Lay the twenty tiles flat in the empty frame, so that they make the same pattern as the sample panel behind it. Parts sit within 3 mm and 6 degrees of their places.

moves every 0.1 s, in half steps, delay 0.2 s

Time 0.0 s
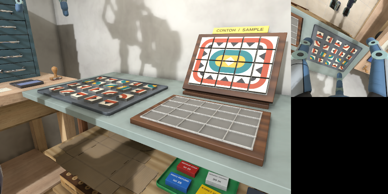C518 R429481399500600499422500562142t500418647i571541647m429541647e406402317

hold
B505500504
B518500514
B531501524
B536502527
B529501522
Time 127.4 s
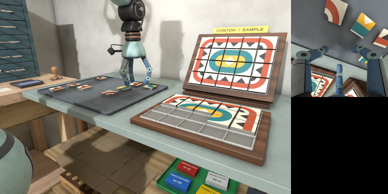C518 R488544424501600498566501575065t500460646i535520647m465520647e447424373

R461518551
R477514533502502501500
R488510519
R495504509502500501500
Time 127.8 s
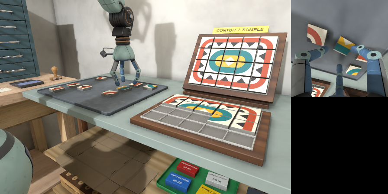C518 R477548438500600499567500575065t500460646i535520647m465520647e443429381

hold
hold
hold
R500502500
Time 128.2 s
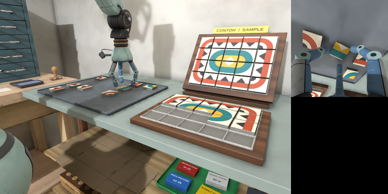C518 R476549441500600500567500574065t500460646i535520647m465520647e443430382

hold
R500500500
hold
R500502500
R500510500
R502520501
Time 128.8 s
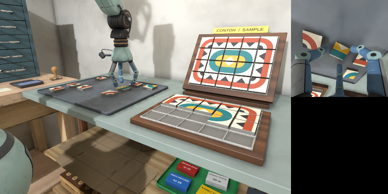C518 R476549441500600500567500574065t500460646i535520647m465520647e443430382

R503524499
R503524499t500506500i495497500m505497500
R500518500t500512500i490494500m510494500
R500512500t500512500i490494500m511494500
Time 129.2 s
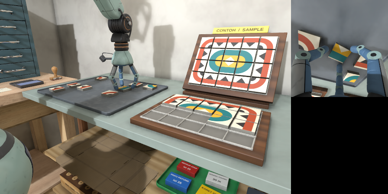C518 R476553441500600500567500574065t500460646i535520647m465520647e444432384

R500506500t500512500i499500500m501500500
Rt500503499i493497498m507497498
Rt500510495i482491493m518490493
Rt500516492i471484487m528484487
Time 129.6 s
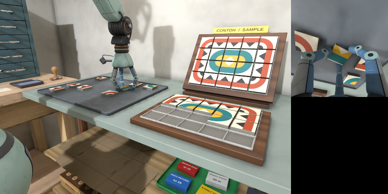C518 R476555441500600500567500574052t500470647i532518647m469518647e445433385

Rt500519492i470484486m529484486
Ri471485487
R498502499m529486487
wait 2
R498496499
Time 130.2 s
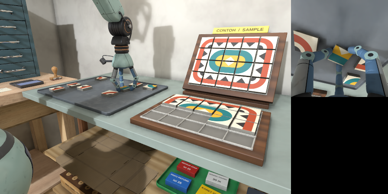C518 R476555441500600500567500574048t500471646i530516646m470516646e445433385

R499488497
R502468497500502500500
R506452490500506500500
R516450474500512500500i471487487m529487487
R527458460500520500500
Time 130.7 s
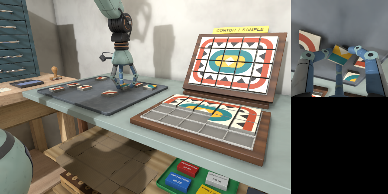C518 R476551440500600500568500573048t500471646i530516646m470516646e444431383

R539470444500528500500
R547480431500534500500
R551490425500536500500
R551496425500538500500
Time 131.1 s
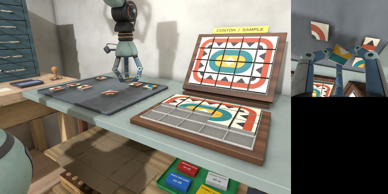C518 R483543430500600500579500561048t500471645i530516646m470516646e444425376

R549500424497538501500
R549500424497536501500t500517493m530488487
R551500425500536500500
R552500424500536500500
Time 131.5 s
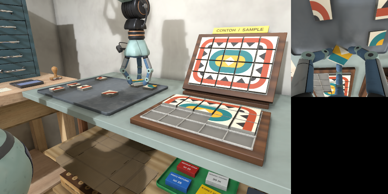C518 R494542414500600500593500537048t500471645i530516646m470516646e448422368

R551500425498536499500
R550500427498538499500i470488486
R549500424498538499500
R549500424500536500500
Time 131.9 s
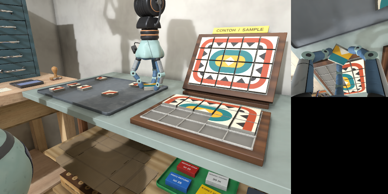C518 R506542398500600500600500510048t500472645i530516646m470516646e452421361

R552502424500536500500
R552502424498538499500
R551506425498536499500
R551508425498536499500
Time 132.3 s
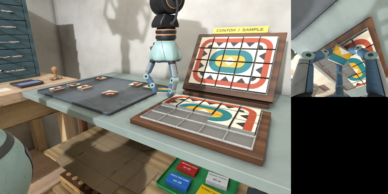C518 R517542382499600501598501482048t500472645i530516646m470516646e457421355

R548510426500536500500
R545512431500534500500
R538514441498528499500
R530512455498522499500i469488486m531489487
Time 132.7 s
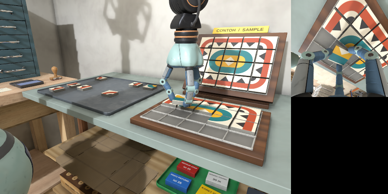C518 R528544366499600501590501456048t500472645i530517646m470516646e464423349

R518508471498514499500
R510506483501508498500
hold
R501502498t500516494i470489487
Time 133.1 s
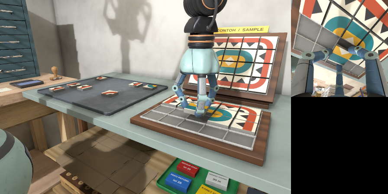C518 R534547358500600500582500443048t500472645i530517646m470517646e469426346

R500500500498500499500
hold
hold
hold
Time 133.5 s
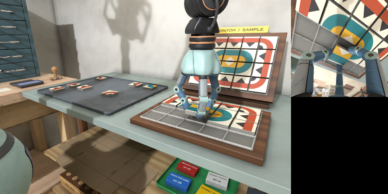C518 R534547357500600500582500442048t500472645i530517646m470517646e469426345

R500506500
R500514500499502502500
R500516500
R500516500t500511496i477490491m523490491
R500512500t500504499i492497498m509497498
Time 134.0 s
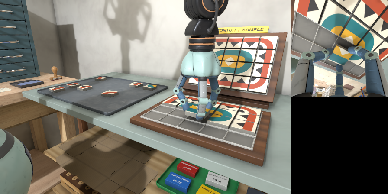C518 R534548357500600500581500442048t500472645i530517646m470517646e470427345

R498508499t500499500i501500500m499501500
Rt500497500i502502500m497502500
R500500500503500499500t500495500i504502500m496502500
R496490502513500498500t500491500i504503500m496502500
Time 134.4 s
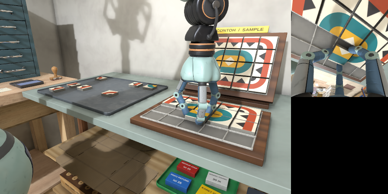C518 R534551357500600500581500442051t500471646i531518647m469518647e472428346

R493482503520500498500t500493501i503502500
R489486507t500495501i500501500m500501500
R488494516i499499500m501500500
R494500522
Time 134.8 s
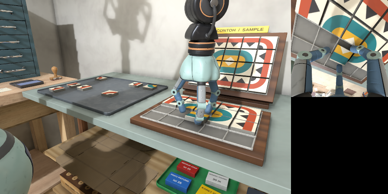C518 R533550358500600506581503442061t500464646i535520647m465520647e470427344

R503500518
R508500514
R509500512m501499500
R508500510
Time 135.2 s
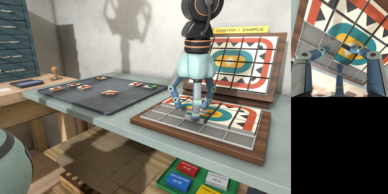C518 R532548361501600509581505442063t500461647i534520647m465520647e469426345

R506500506
R502494504
R502486501
R500488500
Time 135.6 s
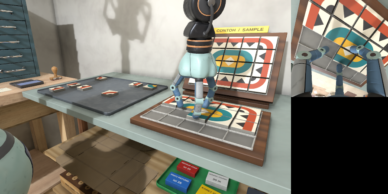C518 R534548363500600509581505442062t500461647i534519647m466520647e470427346

hold
hold
R499492506t500498500i501501500m499501500
R496484514
